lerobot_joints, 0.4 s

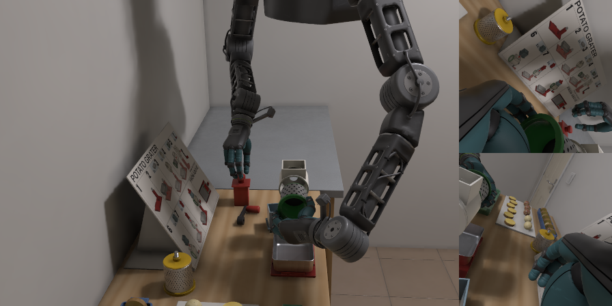R joints -7 32 -63 110 -18 -35 46, 245 22 160, 5 21 -98, 78 60 17, 42, tips 15 18 124, 24 76 125, 6 76 125, -10 40 66. L joints -4 37 -14 53 115 -92 -19, 259 313 178, -56 -83 1, -72 49 49, 70, tips 16 -8 125, 21 -93 126, 3 -94 126, -12 -88 122. Torso joints 701. Base. Camera 856 1195 749, -41 -83 -37, -89 45 -5
{"right_j1.pos": -6.9, "right_j2.pos": 32.1, "right_j3.pos": -62.9, "right_j4.pos": 109.6, "right_j5.pos": -17.8, "right_j6.pos": -34.7, "right_j7.pos": 45.5, "right_grip.pos": 44, "right_thumb_x.pos": 15.2, "right_thumb_y.pos": 18.3, "right_thumb_z.pos": 124.5, "right_index_x.pos": 23.7, "right_index_y.pos": 75.6, "right_index_z.pos": 125.1, "right_middle_x.pos": 6.5, "right_middle_y.pos": 75.7, "right_middle_z.pos": 125.4, "right_ring_x.pos": -9.9, "right_ring_y.pos": 40.3, "right_ring_z.pos": 66.0, "left_j1.pos": -4.4, "left_j2.pos": 37.0, "left_j3.pos": -13.6, "left_j4.pos": 53.1, "left_j5.pos": 114.5, "left_j6.pos": -91.5, "left_j7.pos": -18.6, "left_grip.pos": 73, "left_thumb_x.pos": 15.5, "left_thumb_y.pos": -8.1, "left_thumb_z.pos": 124.7, "left_index_x.pos": 20.6, "left_index_y.pos": -92.5, "left_index_z.pos": 125.6, "left_middle_x.pos": 3.4, "left_middle_y.pos": -93.6, "left_middle_z.pos": 125.5, "left_ring_x.pos": -12.2, "left_ring_y.pos": -87.7, "left_ring_z.pos": 121.7, "t1.pos": 700.6, "forward.pos": 0.0, "left.pos": 0.0, "turn_left.pos": 0.0}

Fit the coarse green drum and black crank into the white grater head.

{"right_j1.pos": -1.7, "right_j2.pos": 27.6, "right_j3.pos": -69.9, "right_j4.pos": 95.8, "right_j5.pos": -14.8, "right_j6.pos": -34.4, "right_j7.pos": 37.2, "right_grip.pos": 44, "right_thumb_x.pos": 15.4, "right_thumb_y.pos": 18.5, "right_thumb_z.pos": 123.8, "right_index_x.pos": 23.6, "right_index_y.pos": 75.6, "right_index_z.pos": 125.1, "right_middle_x.pos": 6.4, "right_middle_y.pos": 75.9, "right_middle_z.pos": 124.8, "right_ring_x.pos": -9.9, "right_ring_y.pos": 40.3, "right_ring_z.pos": 66.1, "left_j1.pos": -5.1, "left_j2.pos": 37.2, "left_j3.pos": -13.7, "left_j4.pos": 54.2, "left_j5.pos": 113.9, "left_j6.pos": -90.4, "left_j7.pos": -18.2, "left_grip.pos": 57, "left_thumb_x.pos": 17.5, "left_thumb_y.pos": -44.0, "left_thumb_z.pos": 117.7, "left_index_x.pos": 20.2, "left_index_y.pos": -71.6, "left_index_z.pos": 125.2, "left_middle_x.pos": 3.9, "left_middle_y.pos": -81.6, "left_middle_z.pos": 125.1, "left_ring_x.pos": -11.0, "left_ring_y.pos": -81.9, "left_ring_z.pos": 121.7, "t1.pos": 700.8, "forward.pos": 0.0, "left.pos": 0.0, "turn_left.pos": 0.0}
